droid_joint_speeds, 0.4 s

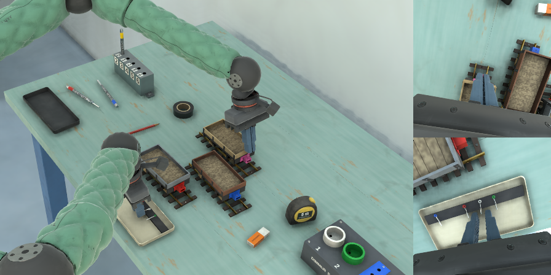R joints 107 8 -109 104 -87 65 59, 659 212 24, 14 10 -99, 58 -81 0, 14. L joints 112 51 -120 83 111 -65 -22, 921 414 82, 18 -19 -97, -74 -68 0, 1. Torso joints 523. Camera 864 -788 1144, -4 75 -66, 99 9 5

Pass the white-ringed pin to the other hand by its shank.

[-0.01, 0.00, -0.01, 0.00, -0.01, -0.01, 0.00, 0.88, -0.02, 0.00, 0.00, 0.00, -0.01, 0.02, 0.00, 1.00, 0.000]
